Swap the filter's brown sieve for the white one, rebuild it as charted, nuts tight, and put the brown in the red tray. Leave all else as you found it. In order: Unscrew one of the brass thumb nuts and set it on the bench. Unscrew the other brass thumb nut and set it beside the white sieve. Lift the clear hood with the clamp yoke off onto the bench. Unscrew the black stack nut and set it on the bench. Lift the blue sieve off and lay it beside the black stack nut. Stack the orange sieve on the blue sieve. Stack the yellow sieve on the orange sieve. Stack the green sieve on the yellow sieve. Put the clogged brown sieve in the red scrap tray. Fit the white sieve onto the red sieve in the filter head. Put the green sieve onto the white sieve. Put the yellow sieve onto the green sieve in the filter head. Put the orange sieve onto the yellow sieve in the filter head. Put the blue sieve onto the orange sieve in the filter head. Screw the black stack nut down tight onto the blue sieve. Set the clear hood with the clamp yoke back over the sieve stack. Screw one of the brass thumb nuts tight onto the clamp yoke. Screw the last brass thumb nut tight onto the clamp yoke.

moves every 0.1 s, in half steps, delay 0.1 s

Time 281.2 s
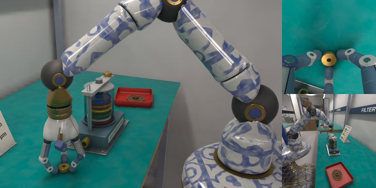C522 R451612405500600500404500529032t500477646i521512646m479512647e517506429

Ri496498500m504498500
Rt500502499i497498499m503498499
R500498500t500508496i490494495m511494494
R500490500t500514493i483490490m518490490
R500476500t500515493i481489489m519489489
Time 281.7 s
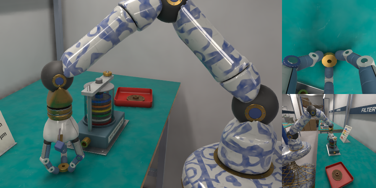C522 R451612405500600500404500529025t500480646i518511646m483510646e517506428

R500448500500494500500
R500420502500484500500
R502402506500460500500e533474514
R505394512500434498500
R507394522500408498500
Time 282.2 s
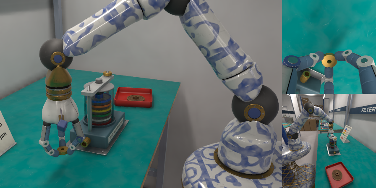C522 R452596405499600500401499515023t500481646i518510645m483510646e523501429

R510402531500392498500
R516414541500384498500
R518424547500384498500e532492538
R517432551498384498500
R517436553498384498500
